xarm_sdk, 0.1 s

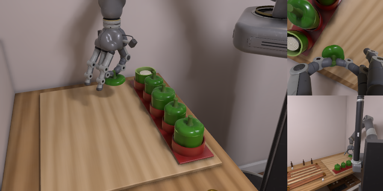R 555 208 114, 2 4 -100, 25 97 5, 8, tips 0 -20 157, 30 95 176, 0 11 160, -30 95 176. Base. Camera 62 1021 569, 36 -79 -50, -91 -41 -1
arm.set_servo_cartesian([555.3, 207.6, 113.8, 177.3, 0.4, 165.2])
arm.set_gripper_position(46)
arm.move_thumb(0.0, -20.4, 157.2)
arm.move_index(30.3, 95.1, 176.0)
arm.move_middle(0.0, 11.0, 159.6)
arm.move_ring(-30.3, 94.9, 175.9)
base.move(0.0, 0.0, 0.0)

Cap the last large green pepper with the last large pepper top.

arm.set_servo_cartesian([532.2, 166.5, 128.7, 177.6, 0.0, 165.2])
arm.set_gripper_position(0)
arm.move_thumb(0.0, -16.7, 155.1)
arm.move_index(30.3, 94.6, 176.2)
arm.move_middle(0.0, 4.1, 156.4)
arm.move_ring(-30.3, 94.7, 176.0)
base.move(0.3, 0.0, 0.0)
